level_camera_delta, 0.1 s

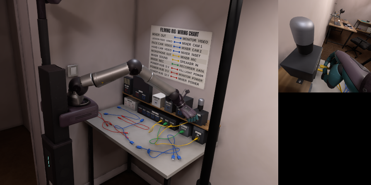R 399 702 1405, 33 91 25, 61 0 -79, 0, tips 16 38 106, 18 56 108, 7 45 63, -10 42 56, -20 38 54. Base. Camera 858, 2 34 94, 100 -5 0

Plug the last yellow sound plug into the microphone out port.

R506497509500499500500t506524481i506474477m500500500r500500499l501500501 B500500500
